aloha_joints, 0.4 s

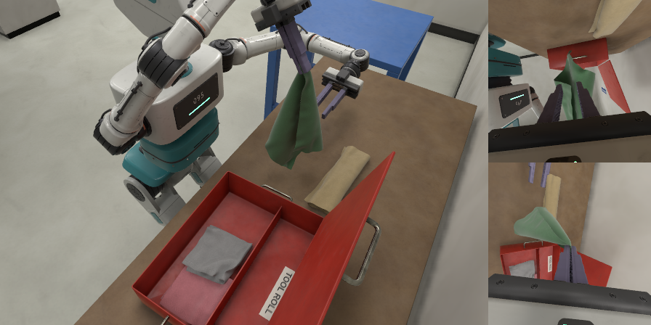R joints 145 -10 -82 49 101 -108 -27, 442 68 447, 58 -4 -81, 81 -2 58, 2. L joints 80 70 -75 83 161 -84 -83, 450 234 195, -8 -97 -24, 100 -8 0, 32. Torso joints 285. Base. Camera 711 -583 904, -36 54 -76, 82 57 1
[1.397, 1.220, -1.310, 1.441, 2.813, -1.469, -1.456, 0.25, 2.536, -0.178, -1.427, 0.859, 1.759, -1.886, -0.471, 0.01, 0.285, 0.000, 0.000, 0.000]

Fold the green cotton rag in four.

[1.401, 1.233, -1.305, 1.471, 2.810, -1.459, -1.441, 0.25, 2.513, -0.121, -1.406, 0.932, 1.768, -1.836, -0.539, 0.00, 0.287, 0.000, 0.000, 0.000]
